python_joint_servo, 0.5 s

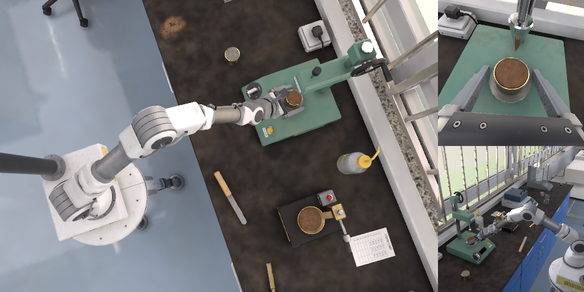R joints -16 57 -14 80 143 11 46, 785 101 93, 78 10 -61, 13 -99 0, 80. Torso joints 271. Camera 435 -98 1232, 3 11 -99, 94 -33 -1
arm.servo_j([-0.280, 0.988, -0.239, 1.393, 2.495, 0.184, 0.805])
arm.gripper.move(0.080)
torso.move(0.271)

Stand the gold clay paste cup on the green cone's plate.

arm.servo_j([-0.377, 0.852, -0.353, 1.631, 2.563, 0.284, 0.775])
